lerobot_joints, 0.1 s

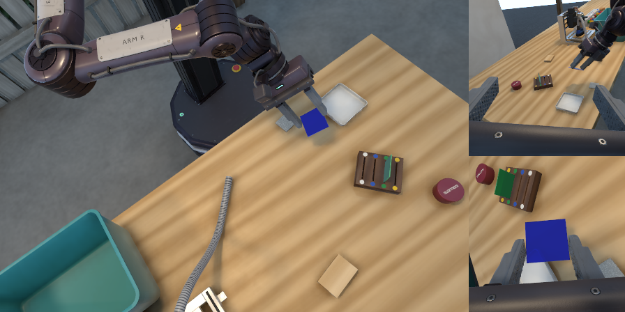R joints 70 42 -74 102 -58 -39 -8, 612 -100 101, 64 16 -75, -46 -71 -54, 49. L joints -8 74 27 108 -47 40 -130, 512 286 324, 49 -85 -21, -86 -43 -28, 110. Torso joints 713. Camera 809 -380 682, -38 16 -91, 67 73 -15
{"right_j1.pos": 70.0, "right_j2.pos": 41.7, "right_j3.pos": -74.1, "right_j4.pos": 101.7, "right_j5.pos": -57.8, "right_j6.pos": -39.0, "right_j7.pos": -8.4, "right_grip.pos": 45, "left_j1.pos": -8.2, "left_j2.pos": 73.7, "left_j3.pos": 27.2, "left_j4.pos": 108.3, "left_j5.pos": -47.3, "left_j6.pos": 40.0, "left_j7.pos": -130.3, "left_grip.pos": 100, "t1.pos": 712.9}

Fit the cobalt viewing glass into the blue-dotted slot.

{"right_j1.pos": 67.1, "right_j2.pos": 40.6, "right_j3.pos": -69.6, "right_j4.pos": 97.9, "right_j5.pos": -54.7, "right_j6.pos": -37.1, "right_j7.pos": 1.6, "right_grip.pos": 39, "left_j1.pos": -8.3, "left_j2.pos": 73.7, "left_j3.pos": 27.2, "left_j4.pos": 108.3, "left_j5.pos": -47.3, "left_j6.pos": 40.0, "left_j7.pos": -130.3, "left_grip.pos": 100, "t1.pos": 712.9}
